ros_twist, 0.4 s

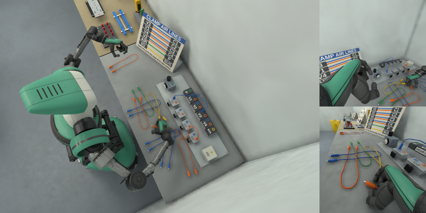R 431 -174 -3, -40 31 -86, 62 79 0, 13, tips 17 27 106, 17 67 108, 6 44 75, -10 40 66, -22 39 60. L 404 255 324, 8 -70 -71, -97 9 -21, 13, tips 17 -27 107, 18 -66 108, 6 -43 75, -10 -40 66, -22 -39 60. Base. Camera 283 -551 1425, 16 33 -93, 90 -43 0

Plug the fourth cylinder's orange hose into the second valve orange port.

right_twist: {linear: {x: 0.000, y: 0.000, z: 0.000}, angular: {x: 0.00, y: 0.00, z: 0.00}}
right_gripper: {position: 0.005}
right_thumb: {thumb_x: -0.001, thumb_y: 0.013, thumb_z: -0.001}
right_index: {index_x: 0.001, index_y: -0.016, index_z: -0.001}
right_middle: {middle_x: 0.000, middle_y: 0.000, middle_z: 0.000}
right_ring: {ring_x: 0.000, ring_y: 0.000, ring_z: 0.000}
right_little: {little_x: 0.000, little_y: 0.000, little_z: 0.000}
left_twist: {linear: {x: 0.000, y: 0.000, z: 0.000}, angular: {x: 0.00, y: 0.00, z: 0.00}}
left_gripper: {position: 0.013}
left_thumb: {thumb_x: 0.000, thumb_y: 0.000, thumb_z: 0.000}
left_index: {index_x: 0.000, index_y: 0.000, index_z: 0.000}
left_middle: {middle_x: 0.000, middle_y: 0.000, middle_z: 0.000}
left_ring: {ring_x: 0.000, ring_y: 0.000, ring_z: 0.000}
left_little: {little_x: 0.000, little_y: 0.000, little_z: 0.000}
cmd_vel: {linear: {x: 0.000, y: 0.000}, angular: {z: 0.000}}
